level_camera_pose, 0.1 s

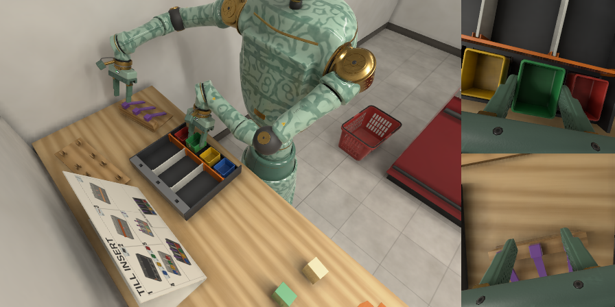R -437 706 842, -21 92 -32, -83 0 55, 60. L -125 786 676, -23 94 -25, -73 0 69, 55. Base. Camera 857, 1 79 61, 100 -2 0
R391677460479592468417500555060 L469696419477594475427500569055 B500500500

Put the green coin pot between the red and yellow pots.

L469700419477594475427500569052
